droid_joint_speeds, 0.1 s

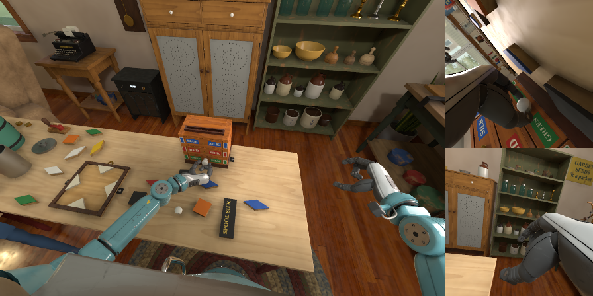R joints -14 25 14 125 35 -40 30, 453 -309 202, 51 43 -74, 85 -35 38, 41, tips 15 8 124, 15 85 125, 6 43 74. L joints 5 19 -23 84 -86 17 9, 520 152 54, 98 2 -20, 1 99 17, 17, tips 15 -24 125, 15 -69 125, 6 -43 74. Torso joints 378. Base. Camera 122 12 650, 64 10 -76, 15 -99 0

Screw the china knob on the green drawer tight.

[0.00, 0.00, 0.00, 0.00, 0.00, 0.00, 0.00, 0.57, 0.000, 0.000, 0.000, 0.000, 0.000, 0.000, 0.000, 0.000, 0.000, 0.00, 0.00, 0.00, 0.00, 0.00, 0.00, 0.00, 0.84, -0.002, -0.019, 0.008, -0.004, 0.015, 0.000, 0.000, 0.000, 0.000, 0.000, 0.000, 0.000, 0.00]
